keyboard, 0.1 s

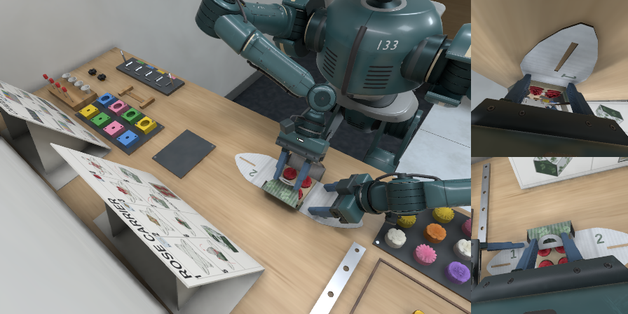R 72 596 425, -38 78 -50, -79 1 62, 46. L 154 642 393, -57 70 44, -61 0 -79, 71. Base. Camera 659, -7 76 65, 100 9 0

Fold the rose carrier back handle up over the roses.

R> a2 f5 s2 k1 j1 x3
